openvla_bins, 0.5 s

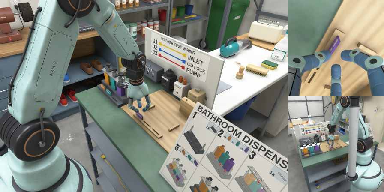R -17 56 955, 9 77 64, 79 -45 43, 20, tips 0 -18 147, 16 9 147, -16 9 147. Base. Camera 679, 1 -81 -59

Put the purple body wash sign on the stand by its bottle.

128 137 137 128 128 128 41 128 127 128 128 128 128 128 128 128 128 128 128
